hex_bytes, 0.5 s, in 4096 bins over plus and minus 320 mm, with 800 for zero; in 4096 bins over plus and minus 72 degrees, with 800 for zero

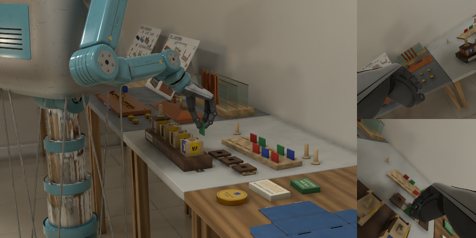R 56 428 1720, 4 100 2, 94 -5 34, 0, tips 15 40 125, 22 55 125, 4 55 125. L -373 336 2196, 12 99 -9, -85 5 -52, 12, tips 15 -33 124, 21 -60 126, 4 -61 125. Base. Camera 553, -1 23 97, 100 3 0

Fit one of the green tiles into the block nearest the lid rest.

7F57D18147FC7F9808FFF800800800800800800800800800800800800800800800E03800800800800800800800800800800800800
